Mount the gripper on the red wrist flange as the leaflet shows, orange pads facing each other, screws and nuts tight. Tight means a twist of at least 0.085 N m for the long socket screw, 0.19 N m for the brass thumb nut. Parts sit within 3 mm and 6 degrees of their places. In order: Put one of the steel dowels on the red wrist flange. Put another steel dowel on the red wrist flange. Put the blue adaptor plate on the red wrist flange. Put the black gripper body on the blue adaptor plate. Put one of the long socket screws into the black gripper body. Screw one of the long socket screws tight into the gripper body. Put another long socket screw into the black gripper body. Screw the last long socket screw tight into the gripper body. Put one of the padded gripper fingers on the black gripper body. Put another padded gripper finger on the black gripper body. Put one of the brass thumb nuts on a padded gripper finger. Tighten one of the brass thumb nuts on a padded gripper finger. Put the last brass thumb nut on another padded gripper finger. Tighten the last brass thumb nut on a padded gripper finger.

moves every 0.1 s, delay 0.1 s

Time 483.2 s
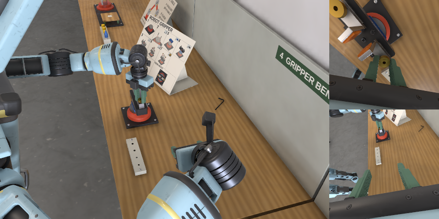C539 R515643388478558579596499527060e468631301 L475700514499600500576500435024e398652509

L501501501500555499500
L501501501500555499500
L501501500500555499500
L501501500500555500500
L501501500500555500500
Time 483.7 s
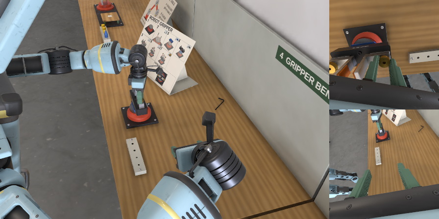C539 R515643388478558579596499527060e468632301 L475700515500600500483500402024e398651511

L501501500500554500500
L501501500500554500500
L501502500500554500500
L501502499500554500500
L501502499500555500500
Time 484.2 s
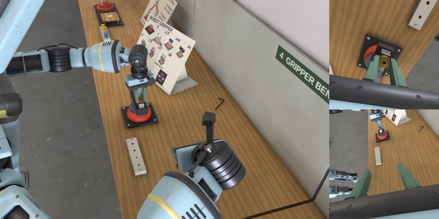C539 R515643388478558579596499527060e468631301 L475700515499600500406499465024e398648511

L500502499499555500500
L500502499499555500500e499501500
L500502499500555500500
L500502499500555500500
L500502499499554500500
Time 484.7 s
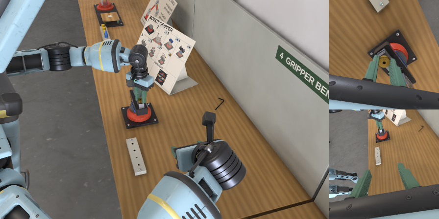C539 R515643388478558579596499527060e468631301 L475700515500600501430500571024e398646512

L500502499499554500500
L499502499500542500500
L499502500500520500500
hold
hold
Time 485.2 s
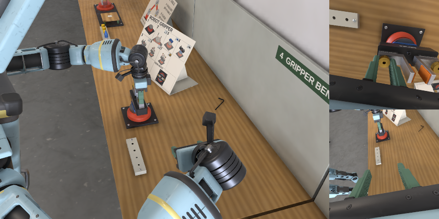C539 R515643388478558579596499527060e468631301 L475700515500600500481500598024e398645513

L499502500500500501510
L499502500500500501509
L500501500
hold
L500499500500496500500
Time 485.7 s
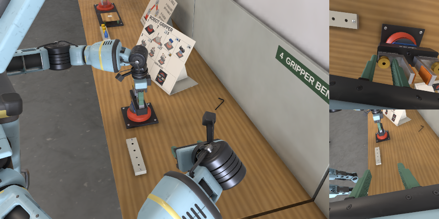C539 R515643388478558579596499527060e468631301 L475700515499600500482500598033e398645512

L500500500500477500500
L500500500500457500500
L500501500500448500500
L500500500500447500500
L500500500500446500500
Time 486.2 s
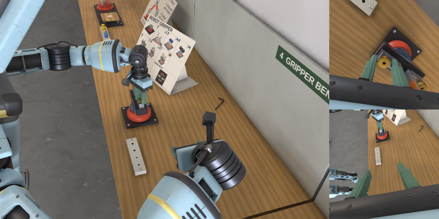C539 R515643388478558579596499527060e468631301 L475700515499600500420500560033e398646512

L500500500500446500500e499506498
L500500500500447500500
L500500499500447500500
L500500499500447500500
L500500500500447500500
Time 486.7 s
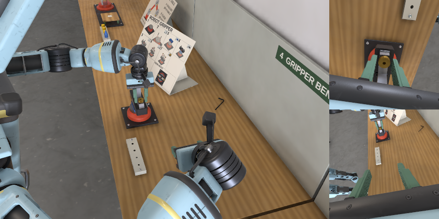C539 R515643388478558579596499527060e468631301 L475700514500600500407499463033e398648511

L500500500500447500500
L500500500500447500500
L500500500500447500500
L501500500500447500500
L500500500500447500500e501507496
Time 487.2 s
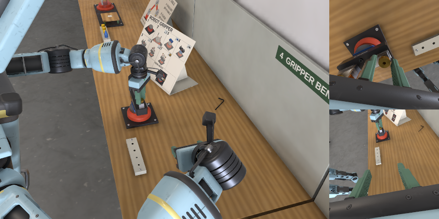C539 R515643388478558579596499527060e468631301 L475700515500600500473500404033e398649511

L500500500501446500500
L500501500500446500500
L500500500500446500500
L500500501500447500500
L500500500500447500500
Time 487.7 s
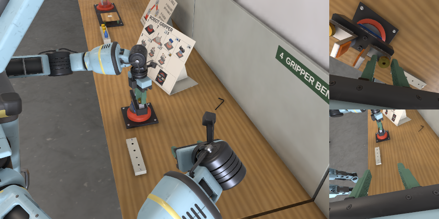C539 R515643388478558579596499527060e468631301 L475700515500600500575500434033e398653509

L500500500500447500500
L500500500500447500500
L500500500500446500500
L500500500500447500500
L500500500500446500500e502507494
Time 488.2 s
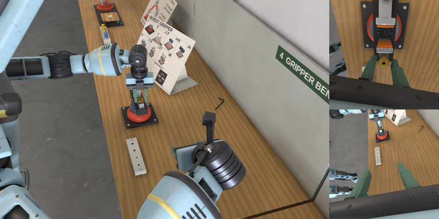C539 R515643388478558579596499527060e468631301 L475700515500600500596500529033e399655508

L500500500499446500500
L500500500499447500500
L500500500500450500500
L500500500500469500500
hold
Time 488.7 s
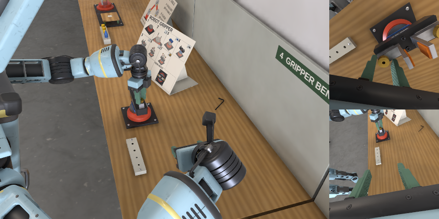C539 R515643388478558579596499527060e468631301 L475700514500600500539500592033e399658505

hold
L500500500500500501468
hold
hold
hold
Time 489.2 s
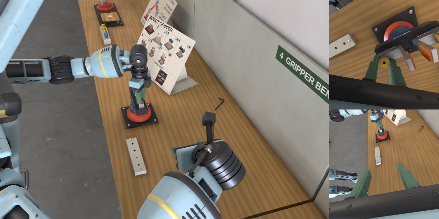C539 R515643388478558579596499527060e468631301 L475700514499600500537501593023e400657505

L501500501500504499500
L501500501500523499500
L500500501501543500500
L500500501501552500500
L501500501500554500500
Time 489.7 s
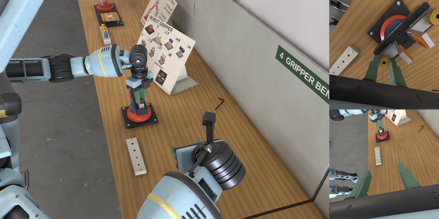C539 R515643388478558579596499527060e468631301 L475700514499600500573501568023e399656506

L501500501500554500500
L501500501500554499500
L501500501500554499500
L501500501500553499500e499499503
L501500501501554499500
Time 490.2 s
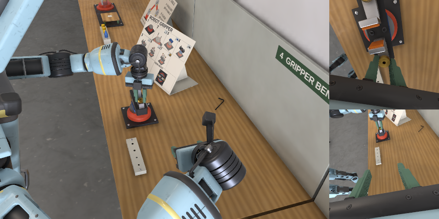C539 R515643388478558579596499527060e468631301 L475700514499600500596501474023e399653508

L501501501501554499500
L501501501500553500500
L501501501500554500500
L501501501500554499500
L501501500500554499500
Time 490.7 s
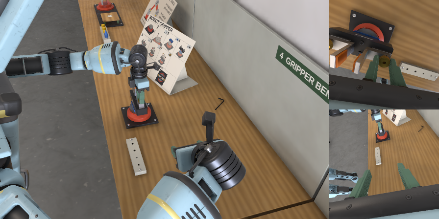C539 R515643388478558579596499527060e468631301 L475700514499600500518500402023e398651510

L501501500500554500500
L501501500500554500500
L501501500500554500500
L501501500500553500500
L501501500500554500500e500500500
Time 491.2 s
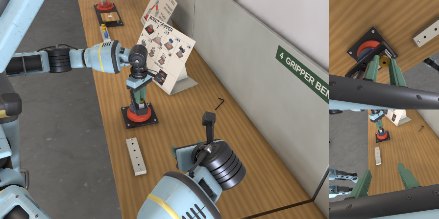C539 R515643388478558579596499527060e468631301 L475700515500600500433500426023e398649511

L501501500500554500500
L501501499500553500500
L500501499500554500500
L500501500500555500500
L500501500499555500500
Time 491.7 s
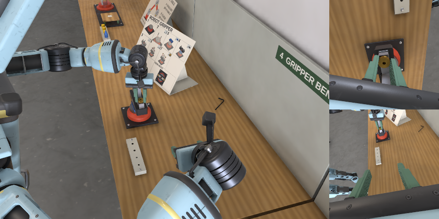C539 R515643388478558579596499527060e468631301 L475700514500600500402500518024e398647512

L500501500499554500500
L500501500500555500500
L500501500500555500500
L500501500500550500500
L500500500500532500500
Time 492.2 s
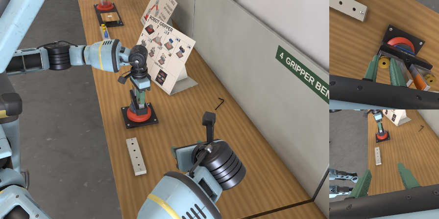C539 R515643388478558579596499527060e468631301 L475700515500600500471500596024e398645512

L500500500500512500500
hold
hold
L500500500500500500510
L500500500500500500509
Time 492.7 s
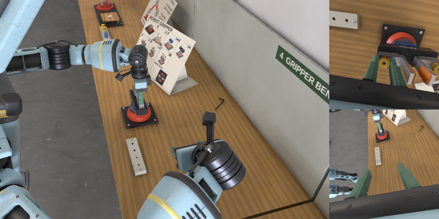C539 R515643388478558579596499527060e468631301 L475700515500600500482500598026e398645512

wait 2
L500499500
L500493500500498500500
L501484500500496500500
L500476500500493500500
L500471500500489500500
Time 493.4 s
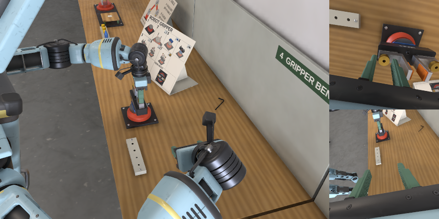C539 R515643388478558579596499527060e468631301 L475697515500600500479500598033e398643513

L500469500500487500500
L500470500500487500500
L500476500500489500500
L500483500500493500500
L500492500500497501500
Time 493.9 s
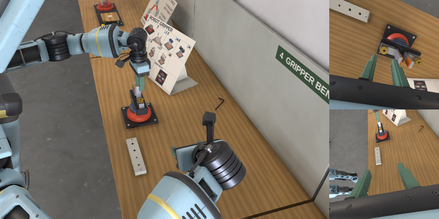C539 R515643388478558579596499527060e468631301 L475680514500600500457500590033e398635514

hold
L500500500500500500500
hold
hold
L492498505501497497538e488507513
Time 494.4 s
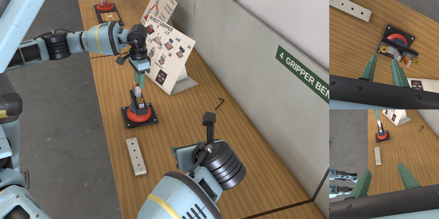C539 R515643388478558579596499527060e468631301 L475679514500600500455500589033e399634513

L483495511502494494500
L473491518503492490500
L468489520503490488500
L467488520503489488500
L469489519502490489500
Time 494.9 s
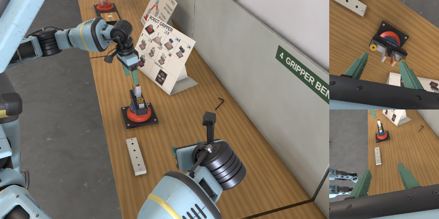C539 R515643388478558579596499527060e468631301 L464675521513599505445503583071e383638528

L476491515501493491500
L483494511501495493500
L492497506
L498499502500499499500
hold
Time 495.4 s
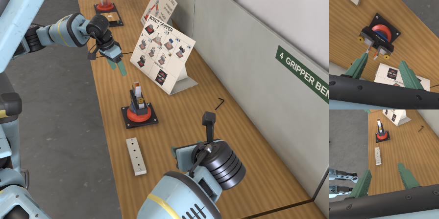C539 R515643388478558579596499527060e468631301 L453671529527595511436509576071e365640537

hold
hold
hold
hold
hold
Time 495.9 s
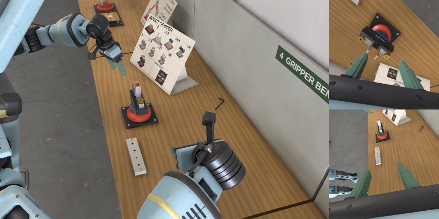C539 R515643388478558579596499527060e468631301 L453671529528595511436510576071e365640537

hold
hold
hold
hold
hold
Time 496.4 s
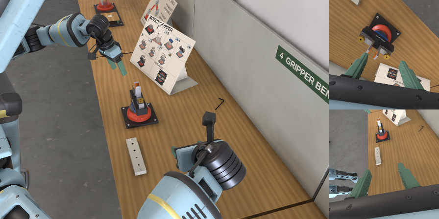C539 R515643388478558579596499527060e468631301 L453671529528595511436510576071e365640537

done
